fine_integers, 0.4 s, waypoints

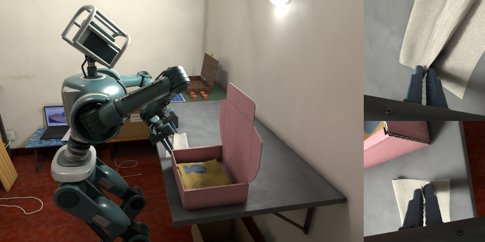R 340 -54 31, 46 -27 -85, -88 0 -48, 5. L 389 153 28, 48 -1 -88, -88 0 -48, 7. Base. Camera 160 -1149 666, 19 90 -40, 98 -20 0
33959,-5353,3059,-19544,21055,-7972,542,38915,15334,2792,-19410,19491,-5053,742,0,0,0

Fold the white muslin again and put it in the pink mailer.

34273,-5502,4284,-20578,21538,-5894,3443,39088,15336,3986,-20276,20373,-3631,3441,2,0,0
